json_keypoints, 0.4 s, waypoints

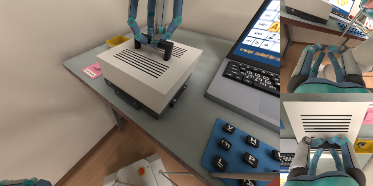R 347 -135 971, 1 0 -100, 96 -27 1, 17, tips 0 -15 120, 15 0 121, 0 16 121, -16 0 121. L 169 99 873, 19 -95 -26, -33 -31 89, 13, tips 0 14 123, 13 0 124, 0 -13 124, -13 0 123. Base. Head -21 50. Camera 147 -28 1062, 60 -23 -77, -36 -93 0
{"right": {"points": [346.3, -134.8, 1091.3, 329.0, -129.4, 971.2, 365.1, -139.6, 971.4], "thumb": [0.0, -15.2, 120.4], "index": [15.2, 0.0, 120.9], "middle": [0.0, 15.7, 120.9], "ring": [-15.6, 0.0, 120.9]}, "left": {"points": [146.7, 213.0, 904.3, 163.5, 94.2, 887.4, 174.6, 104.7, 857.7], "thumb": [0.0, 13.5, 123.2], "index": [13.5, 0.0, 123.5], "middle": [0.0, -13.3, 123.7], "ring": [-13.4, 0.0, 123.2]}, "base": [0.0, 0.0, 0.000], "head": [-0.372, 0.873]}

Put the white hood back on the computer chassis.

{"right": {"points": [346.9, -135.5, 1080.9, 335.8, -132.2, 960.9, 358.1, -138.5, 960.9], "thumb": [0.0, 14.9, 95.7], "index": [-25.8, 0.0, 78.8], "middle": [0.0, -25.4, 78.7], "ring": [25.4, 0.0, 78.7]}, "left": {"points": [146.2, 212.6, 903.4, 163.5, 93.9, 886.7, 174.6, 104.3, 857.2], "thumb": [0.0, 13.6, 123.2], "index": [13.6, 0.0, 123.5], "middle": [0.0, -13.4, 123.7], "ring": [-13.5, 0.0, 123.2]}, "base": [0.0, 0.0, -0.001], "head": [-0.370, 0.869]}
